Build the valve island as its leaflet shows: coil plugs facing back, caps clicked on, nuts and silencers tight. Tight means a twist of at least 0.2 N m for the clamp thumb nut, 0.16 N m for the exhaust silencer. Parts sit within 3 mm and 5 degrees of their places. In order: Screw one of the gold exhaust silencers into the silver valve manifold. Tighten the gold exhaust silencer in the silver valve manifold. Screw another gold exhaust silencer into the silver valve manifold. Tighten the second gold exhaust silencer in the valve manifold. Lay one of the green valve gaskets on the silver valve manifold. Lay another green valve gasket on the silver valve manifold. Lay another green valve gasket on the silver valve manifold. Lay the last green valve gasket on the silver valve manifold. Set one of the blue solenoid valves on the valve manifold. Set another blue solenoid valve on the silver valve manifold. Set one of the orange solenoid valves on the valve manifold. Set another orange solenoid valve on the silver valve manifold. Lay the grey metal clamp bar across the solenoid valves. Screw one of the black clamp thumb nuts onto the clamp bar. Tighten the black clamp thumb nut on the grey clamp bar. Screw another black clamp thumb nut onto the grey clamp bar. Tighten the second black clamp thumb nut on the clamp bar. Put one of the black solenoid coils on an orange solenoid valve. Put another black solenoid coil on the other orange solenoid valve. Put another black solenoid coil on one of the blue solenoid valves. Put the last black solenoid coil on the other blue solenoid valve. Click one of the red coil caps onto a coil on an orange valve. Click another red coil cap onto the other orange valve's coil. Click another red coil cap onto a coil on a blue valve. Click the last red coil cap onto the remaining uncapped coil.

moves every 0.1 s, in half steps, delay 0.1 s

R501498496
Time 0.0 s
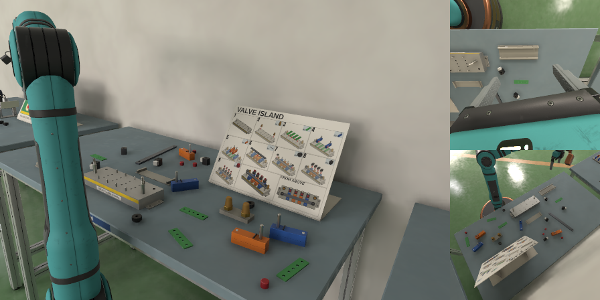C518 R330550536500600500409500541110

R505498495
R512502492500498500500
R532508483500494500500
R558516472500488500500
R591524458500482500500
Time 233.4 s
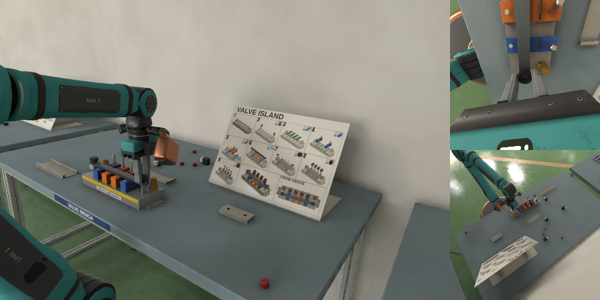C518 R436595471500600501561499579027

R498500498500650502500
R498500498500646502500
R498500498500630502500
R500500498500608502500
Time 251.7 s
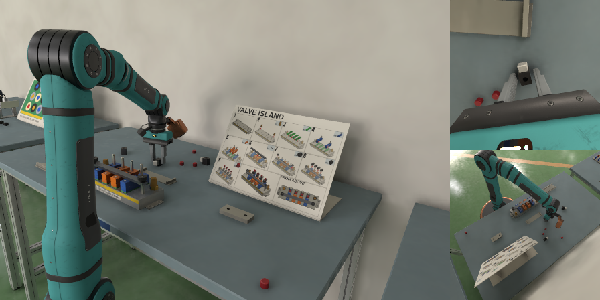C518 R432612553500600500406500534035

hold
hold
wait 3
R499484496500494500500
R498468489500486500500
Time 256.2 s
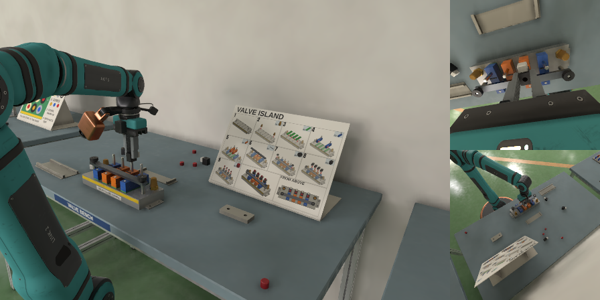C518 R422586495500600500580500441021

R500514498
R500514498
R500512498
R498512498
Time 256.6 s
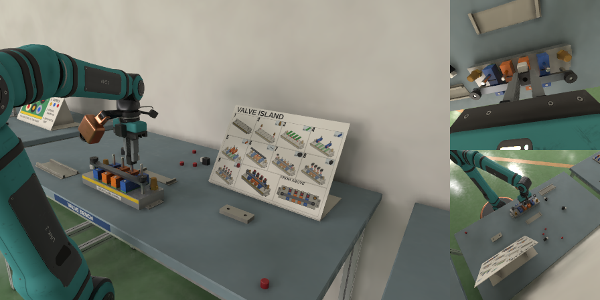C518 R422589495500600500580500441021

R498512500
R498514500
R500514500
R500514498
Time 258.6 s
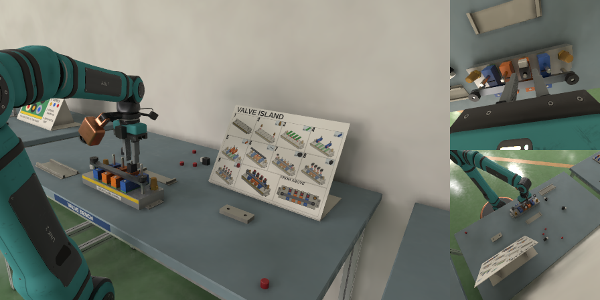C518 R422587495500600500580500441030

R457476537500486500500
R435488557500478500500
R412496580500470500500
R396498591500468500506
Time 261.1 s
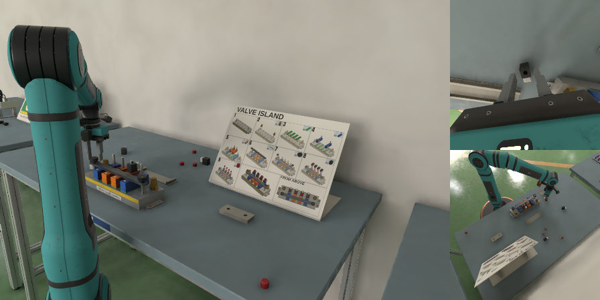C518 R374606539500600500598500479036

R502530498
R500526498
R500518498
hold
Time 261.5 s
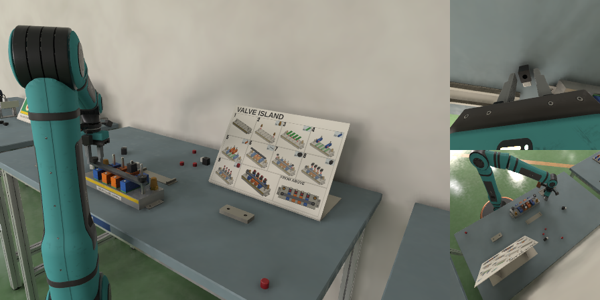C518 R374611539500600500598500479036

hold
hold
R500498498500500502474
hold
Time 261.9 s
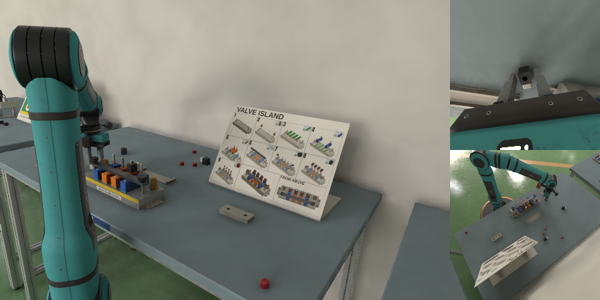C518 R374612539500600500598500479036

hold
R500498498500500500500
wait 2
R503486496500504500500
R505468493500512500500
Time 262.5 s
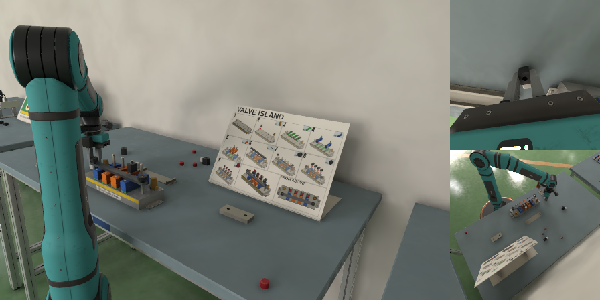C518 R374612539500600500598500479021

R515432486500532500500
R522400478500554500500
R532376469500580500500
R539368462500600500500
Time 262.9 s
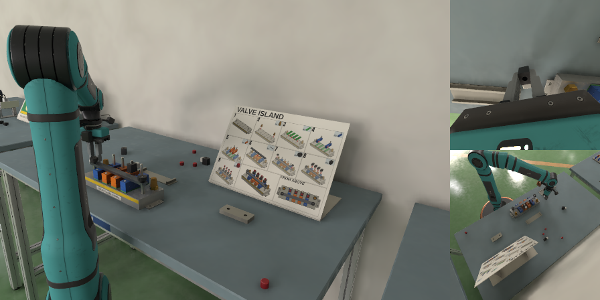C518 R376601537500600500592500461021

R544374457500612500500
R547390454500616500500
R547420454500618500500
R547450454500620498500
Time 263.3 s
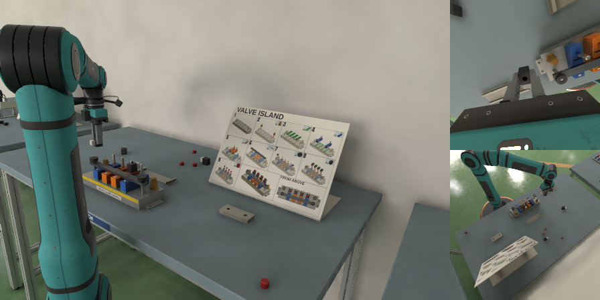C518 R383582530500600500553500415021

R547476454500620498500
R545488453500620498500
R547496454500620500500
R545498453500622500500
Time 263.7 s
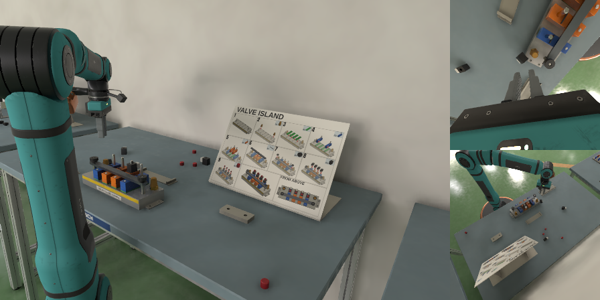C518 R390578523500600500489500401010

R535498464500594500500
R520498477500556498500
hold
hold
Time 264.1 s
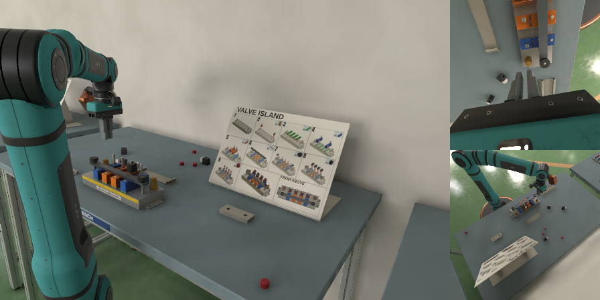C518 R395578518500600500444500417010

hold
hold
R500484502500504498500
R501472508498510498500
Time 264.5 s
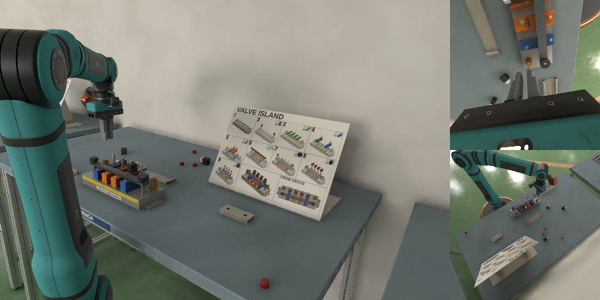C518 R395578518500600500442500418010

R502468523493526493500
R503472539488544486500
R503482560479564480500
R501490573473580479540
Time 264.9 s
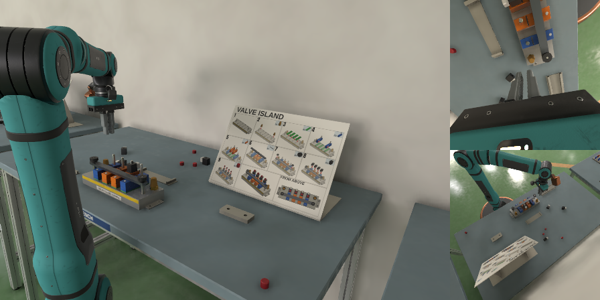C518 R396573523506600494427500431010

R499494581467588480540
R497498585465592481532
R495502582462590485500
R493514580461588489500
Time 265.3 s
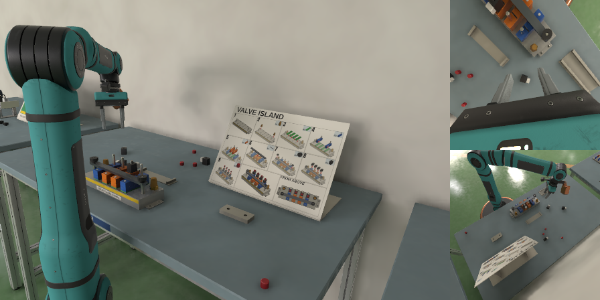C518 R396573537507596471403499475052

R494540568466576496500
R494570554474560499500
R498596534482540501500
R498610520490524500500
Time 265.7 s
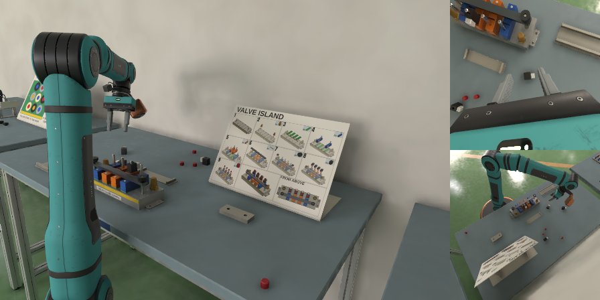C518 R395582547495589455401500512052

R499614508
R500608502
R500590498
R502570498
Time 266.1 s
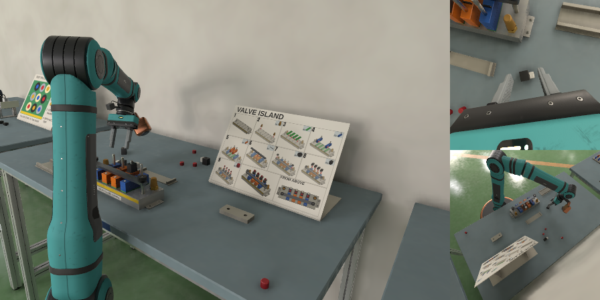C518 R394600548492588454401501517052

R502546498
R500526498
R500510498
hold
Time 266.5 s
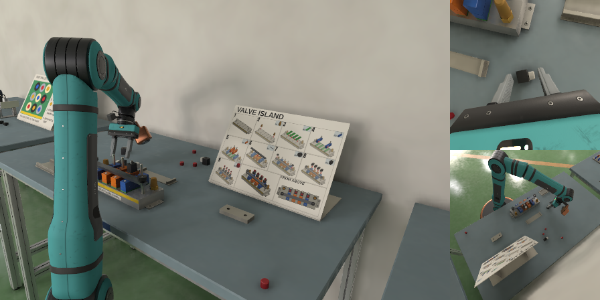C518 R394606548492588454401500517052

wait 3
R503500496
R503502496500500502500
R503506496
R503508496
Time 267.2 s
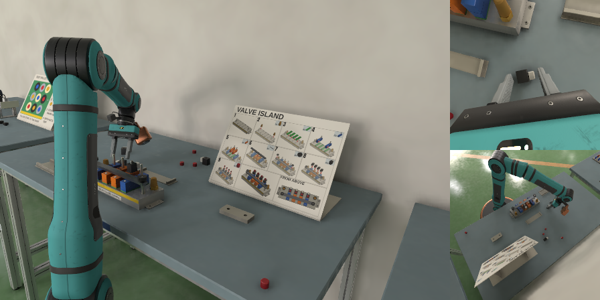C518 R395607548492588454401500517052

R500510498
R500512498
R500512498
R500512498
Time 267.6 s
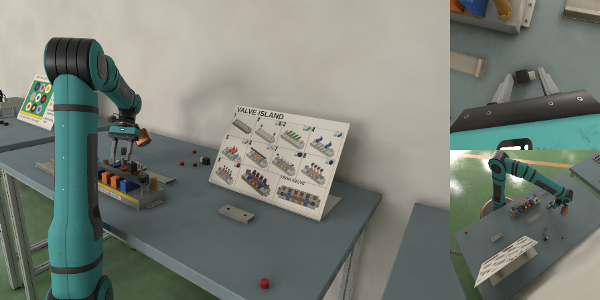C518 R395609548492588454401500517052

R500512498
R500512498
R500512498
R500510498
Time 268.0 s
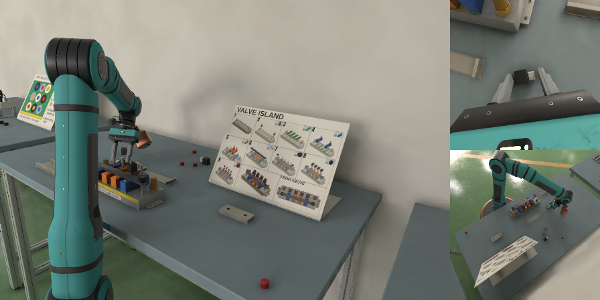C518 R395611548492588454401500517052

R500508498
R502506498
R502504498
hold
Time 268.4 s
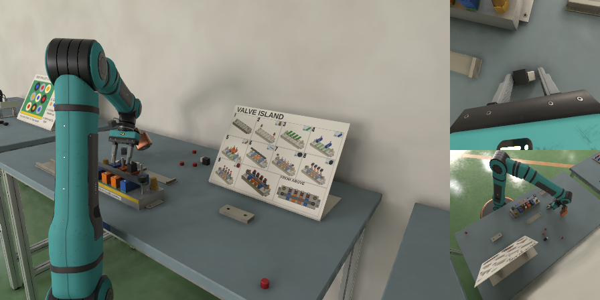C518 R395613548492588454401500517052

hold
R501498496500500500475
hold
hold
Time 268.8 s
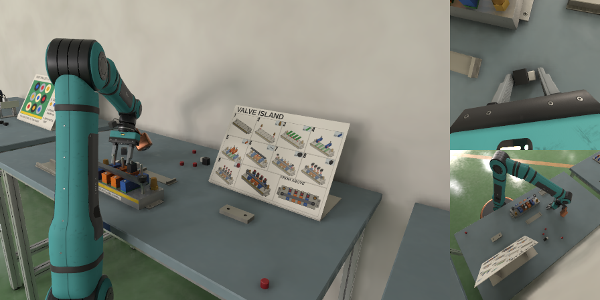C518 R395613548492588454401500517040

hold
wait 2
R500484498502502500500
R500468500506506499500
R498440500513512496500
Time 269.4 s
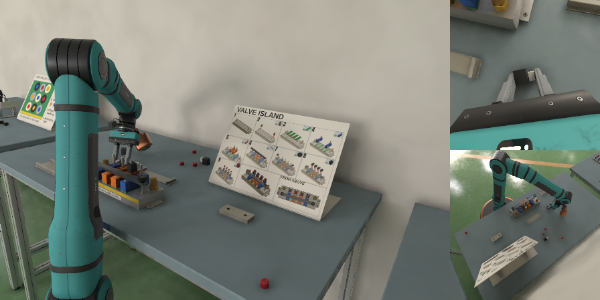C518 R395612548491589454402500518039

R498422502521520494500
R495426503532528492500
R495446505539536489500
R495470507543540486500
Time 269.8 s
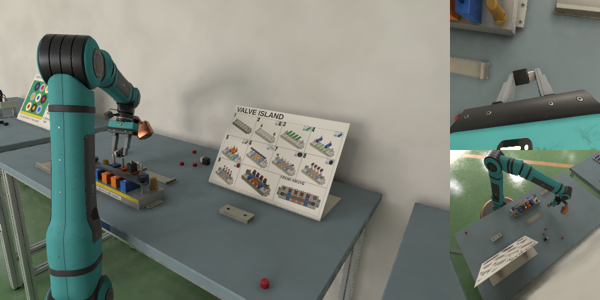C518 R394601549490595469405501531039

R497486508544542482500
R499494508544542480500
R499498506545542478500
R501498506543542475500
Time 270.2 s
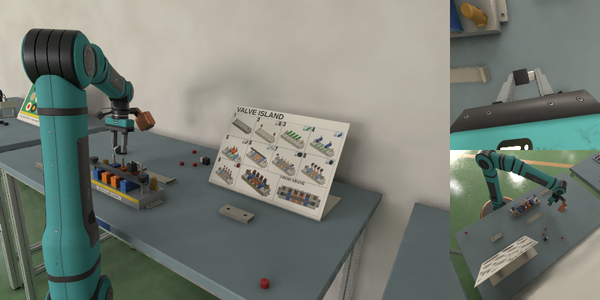C518 R393600551497600494415501553039

R501496504540544471500
R503496505538544468500
R504494503537542466500
R504494501535542466500
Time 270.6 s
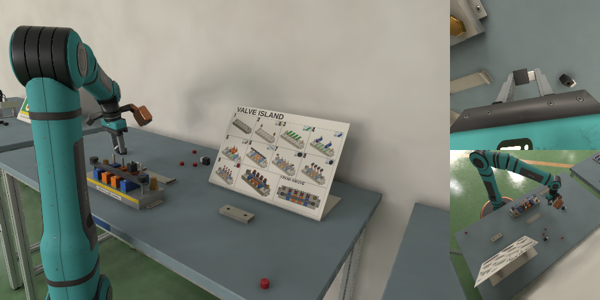C518 R394600552515598514430500572039

R504492501531542463500
R504492499530542461500
R506492499526542460500
R507492495524542458500
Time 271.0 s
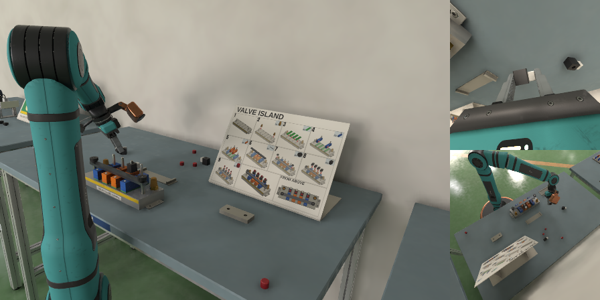C518 R394599552539589523449500586039

R507490495522544457500
R505490493518544455500
R503490492517542454500
R504494491512540457500
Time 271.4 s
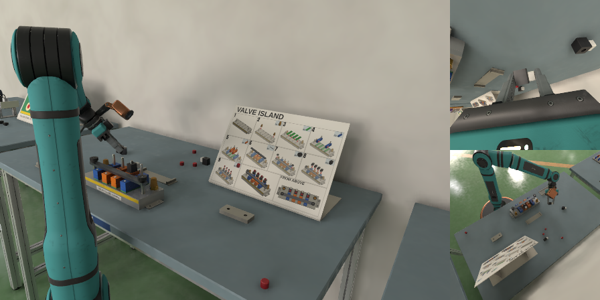C518 R395598551564574520471500596039

R504502491509536461500
R504524491505528470500
R503548492502520478500
R503562494
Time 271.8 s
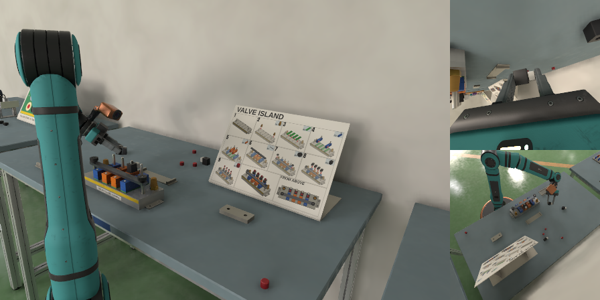C518 R396601550579560510488500599039

R501562496
R500546498500502498500
R500528498
hold
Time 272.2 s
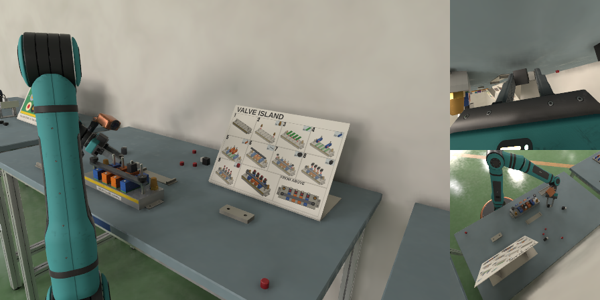C518 R396610550581558508490500600039

R500504498
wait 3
R500498498
R500500498
R500502498
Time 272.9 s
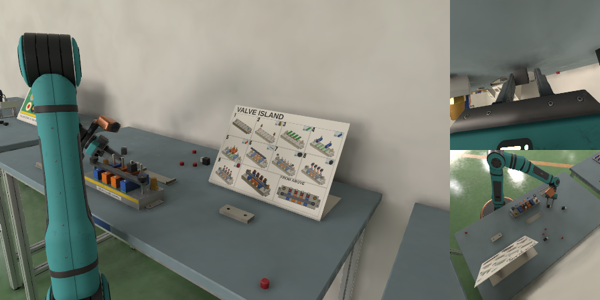C518 R396611550581558508490500600039

R500504498
R500504498
hold
hold
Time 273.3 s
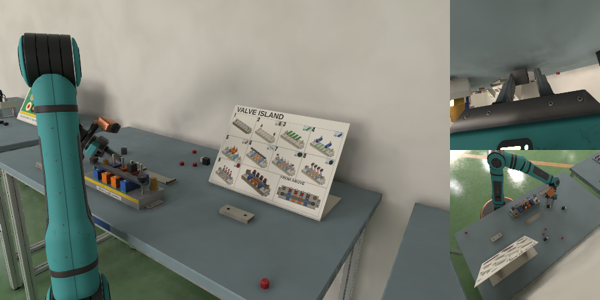C518 R396612550581558508490500600039

hold
R500498498500500500513
hold
hold
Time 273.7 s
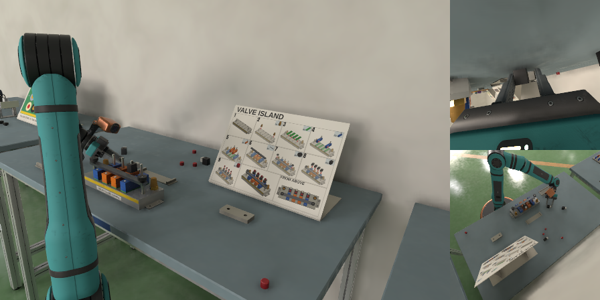C518 R396612550582557508490500600052

hold
R501490496
R501478496
R500456498500498500500
R502430498500496502500
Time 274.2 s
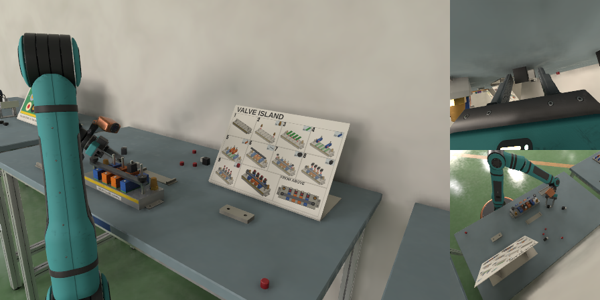C518 R396610550581557508490500600052

R502426500499486508500
R502440502497474516500
R499466504495456528500
R497486506490440535500
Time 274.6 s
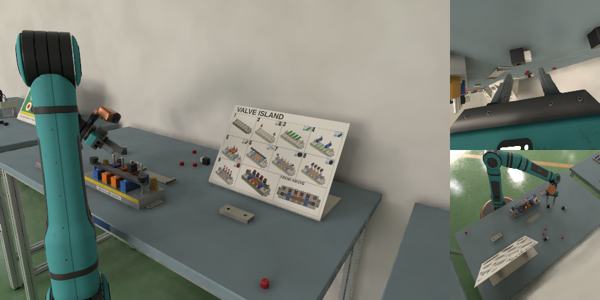C518 R396600550577562514481501598052

R497498504484428542500
R495502503480422543500
R494504501476420542500
R492504499470418539500
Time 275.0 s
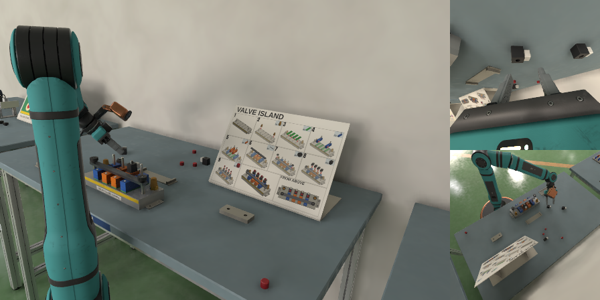C518 R395600551553579532446502584052

R493504495467418537483
R495502493464418532500
R496502491460418527500
R498500489457418523500
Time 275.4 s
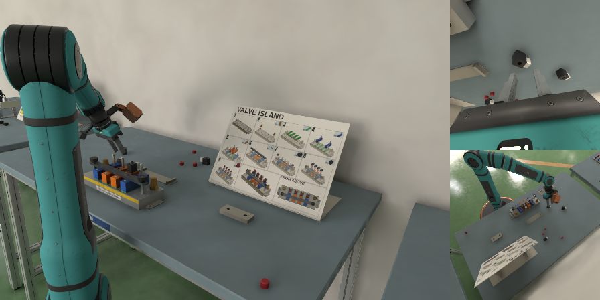C518 R394601551521592532415502552035

R498500487454420518500
R503498486455426512500
R503498486460436507500
R504498489469448502500
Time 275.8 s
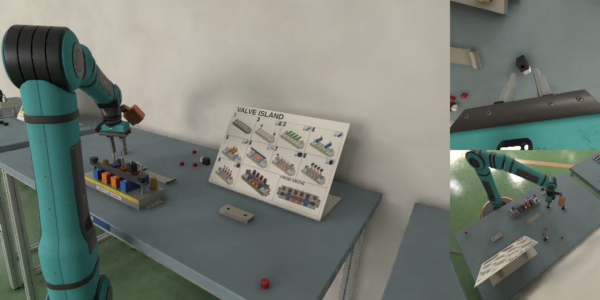C518 R394602549502599512401501511035

R503498492479464502500
R503498494488478500500
R501502496
R501510496
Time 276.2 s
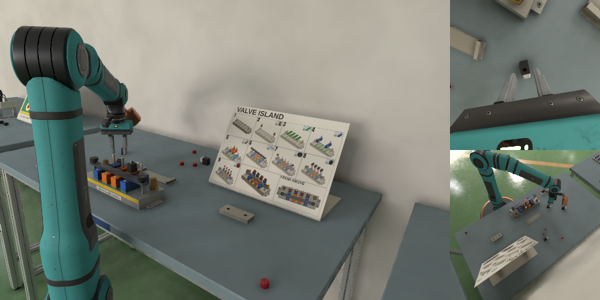C518 R394602548500600501400500490035

R501516496
R500518498
R500514498
R500508498
